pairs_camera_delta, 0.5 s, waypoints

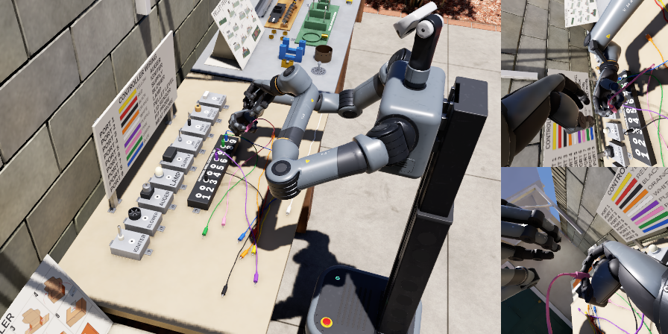R -12 -122 1852, 32 61 -72, -92 2 -39, 0, tips 16 34 107, 25 55 109, 6 45 64, -14 42 57. L 2 -194 1801, -60 70 38, 30 65 -70, 25, tips 17 -26 124, 25 -67 124, 6 -68 124, -13 -40 66. Base. Camera 1361, 3 -75 -66

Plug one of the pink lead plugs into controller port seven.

R: position x=-1 y=+2 z=-5 rotation rx=-0.3 ry=+0.1 rz=+0.1 grip=+1 thumb thumb_x=+5 thumb_y=+10 thumb_z=-5 index index_x=-1 index_y=-10 index_z=-5 middle middle_x=+0 middle_y=+0 middle_z=+0 ring ring_x=+0 ring_y=+0 ring_z=+0 | L: position x=+3 y=+1 z=-2 rotation rx=-0.3 ry=-0.2 rz=+0.0 grip=-1 thumb thumb_x=+0 thumb_y=-1 thumb_z=-1 index index_x=+0 index_y=+0 index_z=+0 middle middle_x=+0 middle_y=+0 middle_z=+0 ring ring_x=+0 ring_y=+0 ring_z=+0 | base forward=+0 left=+0 turn_left=+0.0
